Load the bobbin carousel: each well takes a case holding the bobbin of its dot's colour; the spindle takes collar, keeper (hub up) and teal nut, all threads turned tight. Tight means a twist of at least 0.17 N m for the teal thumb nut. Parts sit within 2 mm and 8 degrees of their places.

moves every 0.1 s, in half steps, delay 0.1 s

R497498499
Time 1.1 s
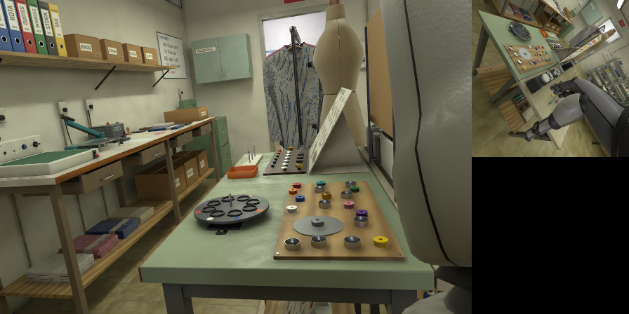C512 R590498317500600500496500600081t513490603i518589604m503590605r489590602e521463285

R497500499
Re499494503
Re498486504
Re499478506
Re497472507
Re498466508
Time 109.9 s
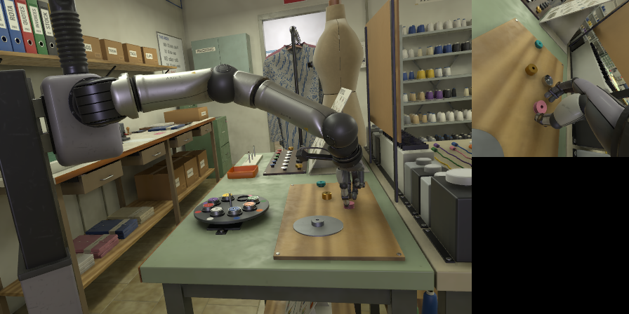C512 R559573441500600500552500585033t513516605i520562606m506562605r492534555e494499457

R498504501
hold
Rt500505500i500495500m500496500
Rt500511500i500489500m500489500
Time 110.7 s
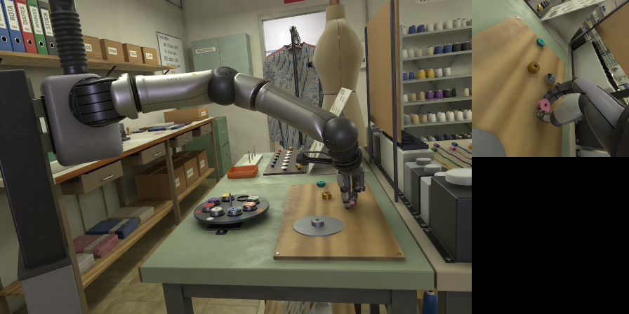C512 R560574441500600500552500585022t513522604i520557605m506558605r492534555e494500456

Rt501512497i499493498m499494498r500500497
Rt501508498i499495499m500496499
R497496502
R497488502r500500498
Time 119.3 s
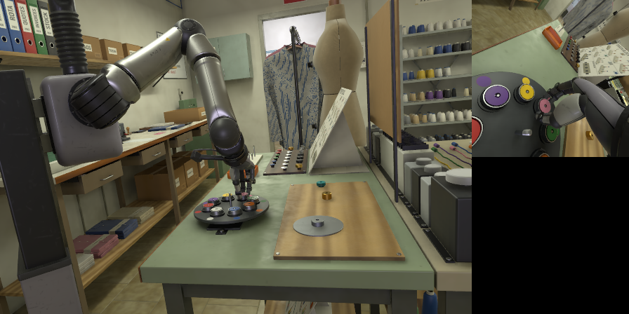C512 R498570464500600500537500593028t513517605i520559606m505557605r492536547e474466480

Rt499498500m500507501r500499504
Rm500507501r500499505
Rt500501500m500502500r500499505
Rm500499500r500499504
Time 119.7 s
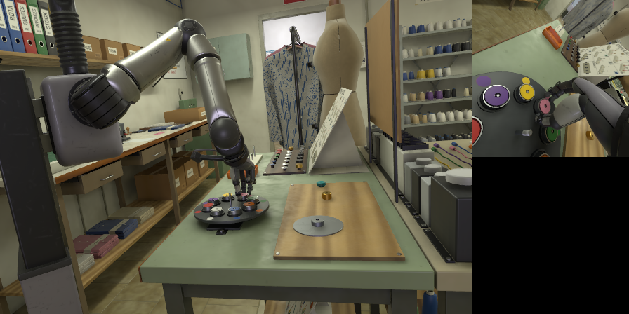C512 R498570465500600500537500593036t512515605i520563606m505564606r492534551e474466480

R498492501i500499500r500500503
R498484501
R509474499
R528470499
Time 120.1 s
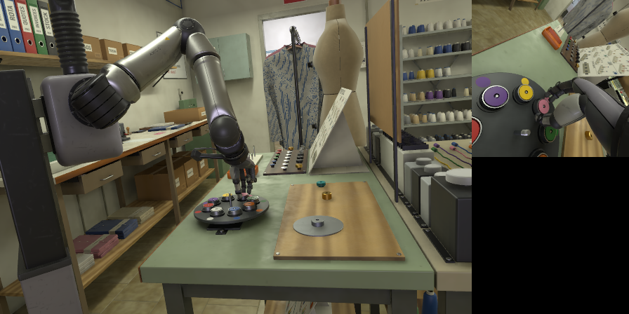C512 R498568464500600500537500593034t513516605i520562606m505563606r492534555e473466480

R553470497
R579476495
R604482493e526516481
R622488491e537530476
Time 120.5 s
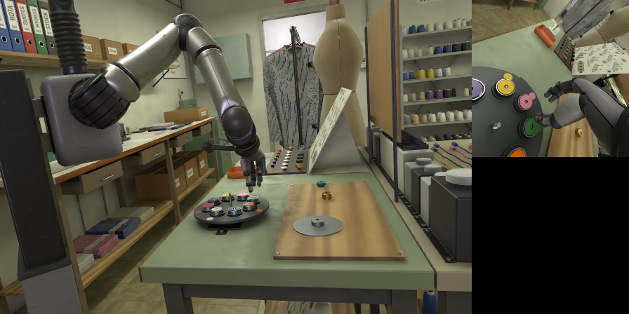C512 R507564464500600500537500593034t513516605i520562606m505562605r492534555e473464479

R634492491e546540471
R638496491e552550462
R634502491e553556460
R624508490e549560457
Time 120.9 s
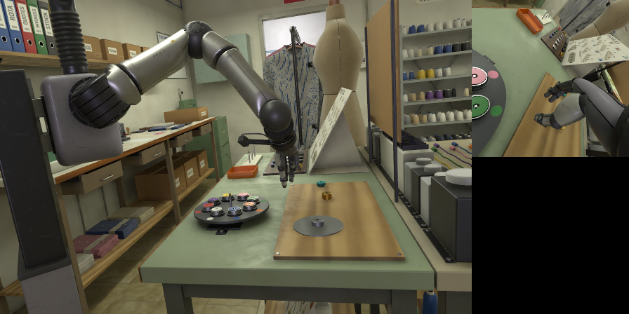C512 R532563462499600500536500593034t513516605i520562606m505562605r492534555e482472472

R604512493e544560461
R585514496
R562514496
R541512498
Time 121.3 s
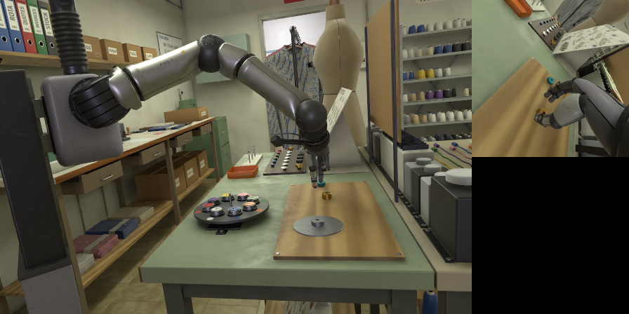C512 R548566460499600500537500593034t513516605i520562606m505562605r492534555e488481466

R525510498
hold
hold
hold
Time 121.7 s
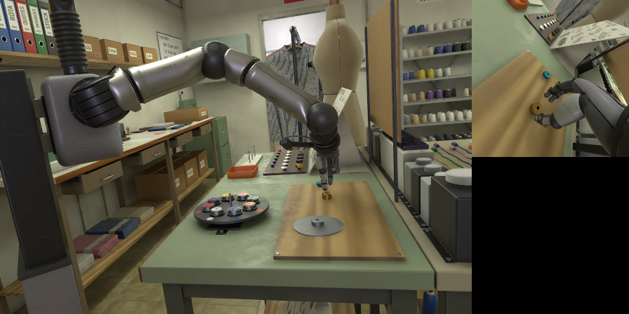C512 R551567460500600500537500593034t513516605i520562606m505562605r492534555e490484464

hold
R497508502
R497518502
R498526501
R497526499
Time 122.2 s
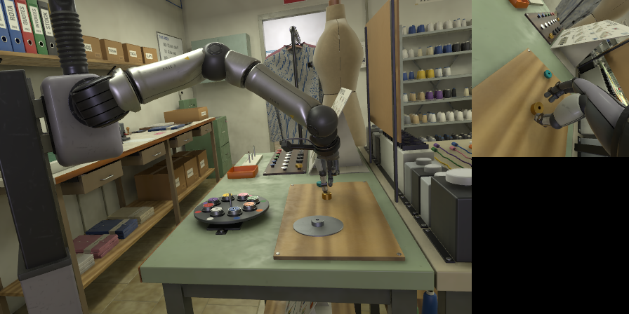C512 R551570460500600500537500593034t513516605i520562606m505562605r492534555e490485464

R497522499
R497518499t500505500i500494500m500495500
Rt500512500i500493500m500488500
R498504501i500493500m500492500
